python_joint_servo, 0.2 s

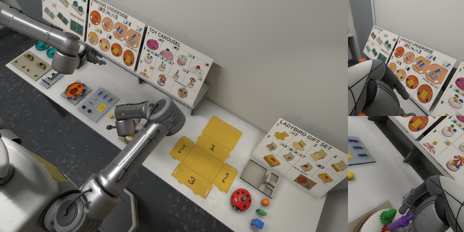R joints 100 28 -117 110 -143 47 -70, 524 0 926, -1 0 -100, 90 43 -1, 24, tips 15 31 135, 25 70 135, 7 71 135, -11 44 71. L joints 130 64 -116 122 -112 74 -18, 602 202 1263, 55 -27 -79, -44 -90 0, 15, tips 15 -29 134, 16 -73 135, 7 -47 80, -11 -43 71. Torso joints 824. Base. Camera 201 -449 2015, 41 24 -88, 57 -82 4
right.servo_j([1.740, 0.493, -2.039, 1.925, -2.499, 0.823, -1.229])
right.gripper.move(0.024)
right.move_thumb(0.015, 0.031, 0.135)
right.move_index(0.025, 0.070, 0.135)
right.move_middle(0.007, 0.071, 0.135)
right.move_ring(-0.011, 0.044, 0.071)
left.servo_j([2.264, 1.116, -2.018, 2.122, -1.947, 1.300, -0.319])
left.gripper.move(0.015)
left.move_thumb(0.015, -0.029, 0.134)
left.move_index(0.016, -0.073, 0.135)
left.move_middle(0.007, -0.047, 0.080)
left.move_ring(-0.011, -0.043, 0.071)
torso.move(0.824)
base.move(0.000, 0.000, 0.000)

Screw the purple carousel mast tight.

right.servo_j([1.760, 0.556, -2.109, 1.874, -2.602, 0.412, -1.557])
right.move_index(0.025, 0.071, 0.136)
left.servo_j([2.261, 1.114, -2.019, 2.122, -1.949, 1.300, -0.316])
torso.move(0.825)
